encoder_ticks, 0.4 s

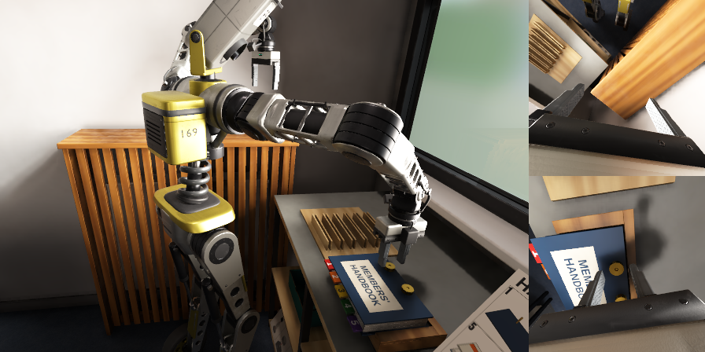R joints 47 101 -80 107 88 -57 123, 265 -509 106, 0 0 -100, 90 -44 0, 45. L joints 140 37 -108 101 -50 97 -121, 374 150 467, 0 0 -100, 0 100 0, 110. Torso joints 471. Base. Camera -398 -761 590, 60 70 -39, 76 -64 4
2584,3199,1135,3265,3047,1403,3448,45,3636,2471,815,3193,1479,3147,676,110,471,0,0,2048

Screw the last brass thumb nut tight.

2658,3273,1209,3320,3105,1264,3424,45,3636,2471,815,3192,1480,3148,675,110,471,0,0,2048
